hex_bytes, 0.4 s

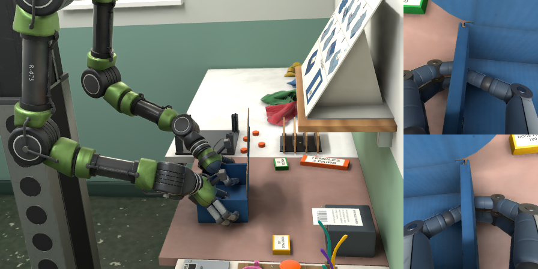R 42 757 1220, 70 71 -4, -9 3 -100, 6, tips 0 -11 129, 12 12 130, -12 12 131. L 65 763 1419, 72 70 -3, -8 3 -100, 6, tips 0 2 128, 12 -22 130, -12 -20 131. Base. Camera 776, -3 39 92, 100 7 0

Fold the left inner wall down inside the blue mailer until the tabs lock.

8207FB7F2800800800F048007CB81180083881780084481B86F80179D800800800EF98008348048007D98028007C180E800800800
